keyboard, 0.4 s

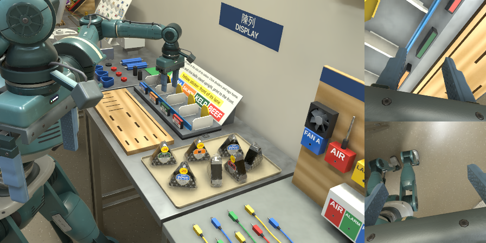R -166 312 399, 0 100 0, -27 0 -96, 110. L -12 581 1269, 0 100 1, -65 1 -76, 50. Base. Camera 725, 3 50 86, 100 -7 0

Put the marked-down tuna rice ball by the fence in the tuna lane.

L> d15 f4 s108 q9
